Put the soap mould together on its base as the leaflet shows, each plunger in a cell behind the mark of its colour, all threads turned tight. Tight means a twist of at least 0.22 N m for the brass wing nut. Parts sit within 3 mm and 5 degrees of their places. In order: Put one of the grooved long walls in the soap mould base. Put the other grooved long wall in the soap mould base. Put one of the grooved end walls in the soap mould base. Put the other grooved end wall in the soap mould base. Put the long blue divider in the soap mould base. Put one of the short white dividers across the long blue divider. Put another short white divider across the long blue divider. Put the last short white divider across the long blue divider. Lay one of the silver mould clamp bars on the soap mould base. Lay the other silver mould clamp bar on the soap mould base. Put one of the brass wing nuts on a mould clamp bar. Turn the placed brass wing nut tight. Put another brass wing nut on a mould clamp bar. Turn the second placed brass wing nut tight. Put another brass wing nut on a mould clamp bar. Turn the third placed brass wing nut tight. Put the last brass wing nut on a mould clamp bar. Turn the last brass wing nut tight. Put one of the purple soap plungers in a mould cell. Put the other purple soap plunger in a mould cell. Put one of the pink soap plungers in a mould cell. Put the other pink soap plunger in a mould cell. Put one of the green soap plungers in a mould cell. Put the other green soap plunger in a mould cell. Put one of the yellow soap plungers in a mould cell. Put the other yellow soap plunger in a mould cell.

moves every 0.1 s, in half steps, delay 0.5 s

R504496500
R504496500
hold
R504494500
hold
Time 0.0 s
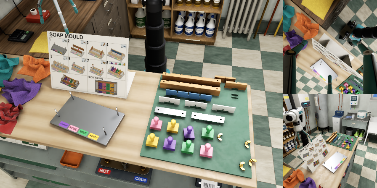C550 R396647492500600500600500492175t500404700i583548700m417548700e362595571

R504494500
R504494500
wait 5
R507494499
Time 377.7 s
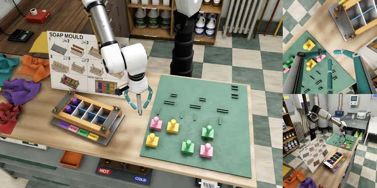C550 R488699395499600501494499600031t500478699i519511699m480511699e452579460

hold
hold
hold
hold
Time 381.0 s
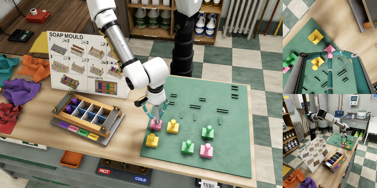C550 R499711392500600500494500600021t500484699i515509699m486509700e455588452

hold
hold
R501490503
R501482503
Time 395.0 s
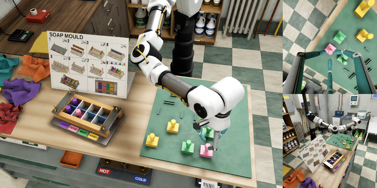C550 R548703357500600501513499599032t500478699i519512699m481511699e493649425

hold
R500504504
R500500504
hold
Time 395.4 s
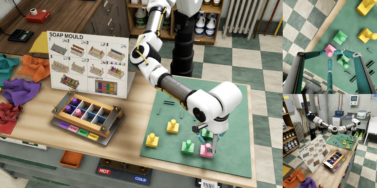C550 R548709357500600501513499599032t500478699i519512699m481511699e492651425

hold
Rt500503500i499499500m502499500
Rt500505500i494496500m504498500
Rt500505500i492495500m504498500
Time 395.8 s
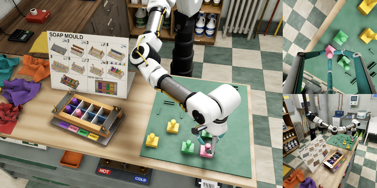C550 R548711357500600501513499599032t500478699i519512699m481511699e492652426

Rt500505500i497498500m504498500
Rt500505500i497498500m504498500
Rt500501500i500499500m501500500
Rt500508497i489493496m510494496
Rt500516494i479488491m520488491
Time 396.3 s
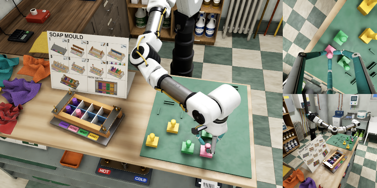C550 R548711357500600501513499599024t500482699i515509699m484510699e492652426

Rt500522491i472484487m527484487
Rt500514495i481489492m519489492
hold
Ri481489492
Rt500513496
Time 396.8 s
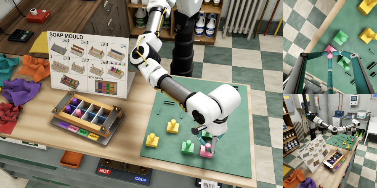C550 R548711357500600501513499599017t500485699i512507699m486509699e492652426

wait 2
R501490503
R501480503
R500464504
R498450504
R498432504
R498420504
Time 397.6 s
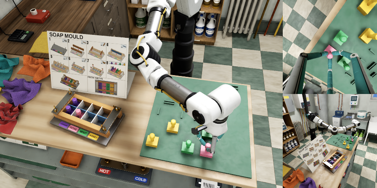C550 R548711357500600501513499599016t500486699i512507699m486508699e492652426

R492414508
R479418513e478452495
R457430523499502502500e452450505
R430444535500504500500i480490491e422450518
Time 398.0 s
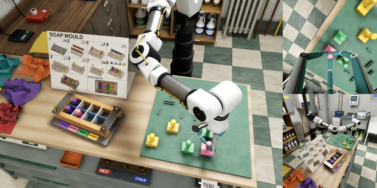C550 R548706357500600500513500599016t500486699i512507699m486508699e492651425

R400464548500506500500
R376478559
R358488567503506499500i481490492
R352490571503506499500t500515495i478488491m522488491
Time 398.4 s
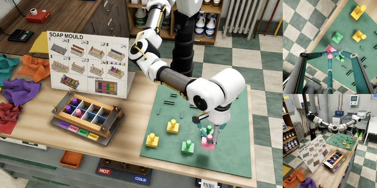C550 R547694358500600500513500599016t500486699i512507699m486508699e491646424

R351492572503506499500t500517494i475487489m525487489
R353492573503506499500t500519492i473485487m528485487
R353492573503506499500
R349492572501508498500t500519493
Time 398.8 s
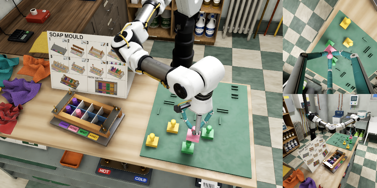C550 R531688365500600500515500599016t500486699i511507699m486508699e476638429

R344494572501508498500
R344496572501508498500
R344498574503508499500t500515495i476487490m524488490
R346498573502508501500t500511497i480489492m520490492e460462596
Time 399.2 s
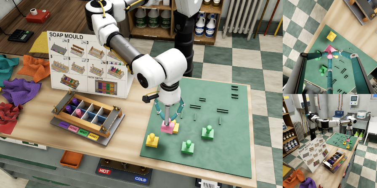C550 R507688376500600501518500598016t500487698i511507699m486508699e454613444

R346498573502508501500
R346498573t500512496i480490492
R346498573502506501500m520491492
R348496573502506501500
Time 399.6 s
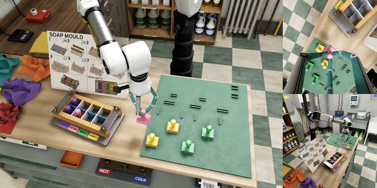C550 R483688387500600501522499598016t500487698i511508699m486508699e446590462

R349496572502508501500
R352498571500508500500e475514568
R362506566e475524557
R376514559500506500500e477530542
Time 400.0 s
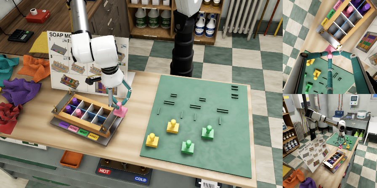C550 R458688398500600501526499597016t500486699i512507699m486508699e440584478

R403522547e483530523
R428528534e485530509
R460530522501502503500
R480528511
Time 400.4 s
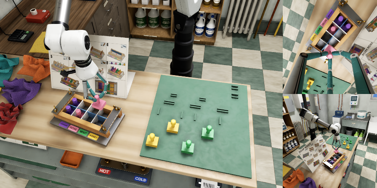C550 R434688409501600502530498596016t500486699i512507699m486508699e436582491

R496522505
R502514501
R502508501
R502504501
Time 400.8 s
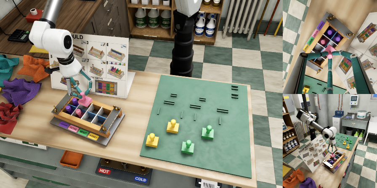C550 R418692416501600502532498595016t500486699i512507699m486508699e433585499

hold
hold
hold
hold
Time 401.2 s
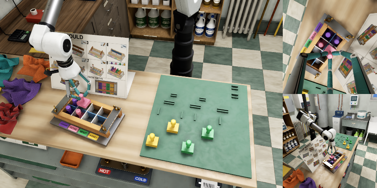C550 R417695417500600502532498595016t500486699i512507699m486508699e432587498

hold
R504498500
R507498499
hold
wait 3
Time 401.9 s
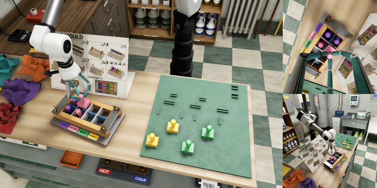C550 R417696417500600502532498595016t500486699i512507699m486508699e432587498

R504498502500498500500
R502500501501496498500
R499502502501494498500
R499506502501494498500t500511497i479490491m521491492
R499508502
R502510501
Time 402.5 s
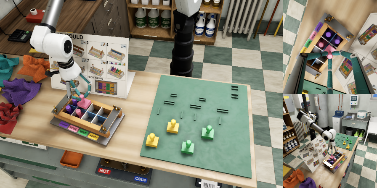C550 R417696417500600502532498595016t500486699i512507699m486508699e432587498

R504510502
R504512502
R504512502
R504514502
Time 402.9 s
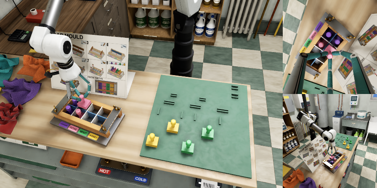C550 R417697417501600502530497595016t500486699i512507699m486508699e432588498

R504514502
R504512502
R504512502
R504512502
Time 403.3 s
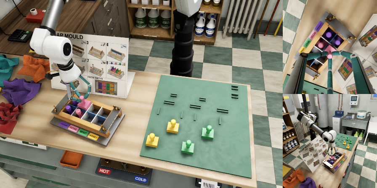C550 R417699417501600503529497596016t500486699i512507699m486508699e432589497

R502512501
R502512501
R502512501
R504512502
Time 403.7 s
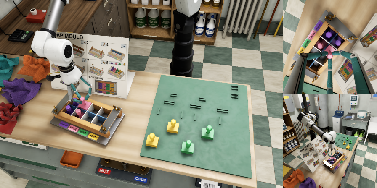C550 R417702417501600503529497596016t500486699i512507699m486508699e432590496

R504512502
R504512502
R504514502
R504514502
